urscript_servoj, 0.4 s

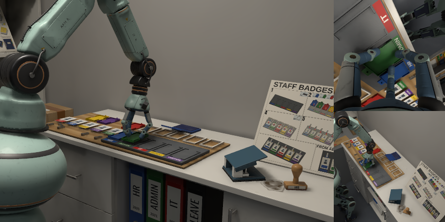R joints 14 29 116 -3 41 -129, 349 -106 53, -24 -1 -97, -45 89 10, 44, tips 0 -32 146, 20 12 144, -28 22 147. Torso joints 281. Base. Camera -708 -1054 477, 78 58 -23, 60 -80 2
servoj([0.2371, 0.5050, 2.0311, -0.0534, 0.7102, -2.2497])
rq_move(175)
set_thumb([0.000, -0.032, 0.146])
set_index([0.020, 0.012, 0.144])
set_middle([-0.028, 0.022, 0.147])
set_torso([0.281])
set_base([0.000, 0.000, 0.0000])

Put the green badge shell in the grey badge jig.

servoj([0.2695, 0.5307, 1.9983, 0.0570, 0.7299, -2.3357])
rq_move(202)
set_thumb([0.000, -0.024, 0.144])
set_index([0.020, 0.011, 0.144])
set_middle([-0.019, 0.011, 0.143])
